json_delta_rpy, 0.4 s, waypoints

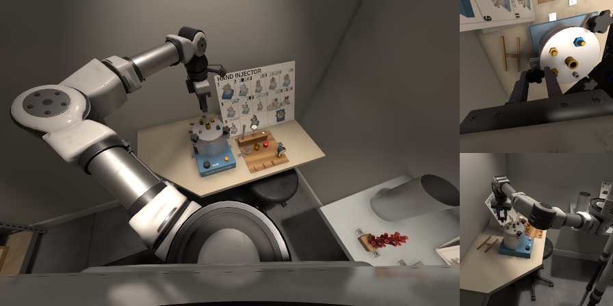R 758 98 219, -1 0 -100, -94 -35 0, 30. Base. Head -1 55. Camera 242 -1 621, 57 -1 -82, -2 -100 0

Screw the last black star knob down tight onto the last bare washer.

{"arm": {"position": {"x": 2.1, "y": 5.0, "z": -14.0}, "rotation": {"roll": -0.3, "pitch": 0.0, "yaw": 1.5}, "grip": 0.00}, "base": {"forward": 0.0, "left": -0.1, "turn_left": 0.0}, "head": {"pan": -0.1, "tilt": 0.0}}
